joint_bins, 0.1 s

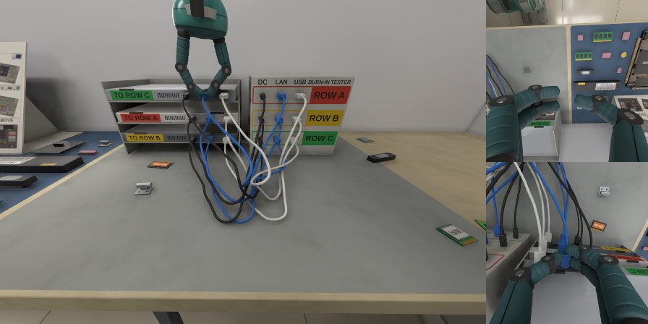R joints 119 24 -81 62 102 -83 -38, 554 80 160, 4 9 -100, -19 98 8, 4, tips 0 -14 145, 12 5 144, -12 10 147. L joints 92 105 -52 120 110 -93 -54, 397 359 244, 10 -1 -100, 10 100 0, 19, tips 0 19 129, 12 -18 131, -12 -17 130. Torso joints 428. Base. Head 0 29. Camera 192 0 190, 88 0 -48, 0 -100 0

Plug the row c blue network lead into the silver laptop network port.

128 128 127 128 128 129 128 0 128 128 128 128 128 128 128 128 128 128 128 128 128 128 128 128 39 128 128 128 128 128 128 128 128 128 128 128 128 128 128 128
